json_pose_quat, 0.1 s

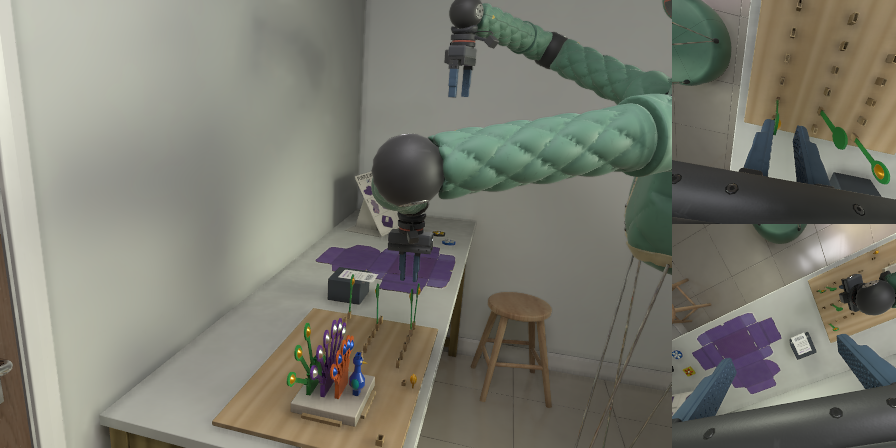R 633 -109 663, 0 0 -100, 0 100 0, 110. L 655 126 191, -3 0 -100, 98 20 -2, 22. Camera 198 1366 688, 46 -84 -26, -87 -49 3
{"right": {"position": [0.633, -0.109, 0.663], "rotation": [0.001, 0.000, -1.000, 0.001], "gripper": 0.110}, "left": {"position": [0.655, 0.126, 0.191], "rotation": [0.010, -0.634, -0.773, 0.008], "gripper": 0.022}}

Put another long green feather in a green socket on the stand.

{"right": {"position": [0.633, -0.110, 0.663], "rotation": [0.001, -0.001, -1.000, 0.000]}, "left": {"position": [0.650, 0.106, 0.169], "rotation": [0.008, -0.634, -0.773, 0.009]}}
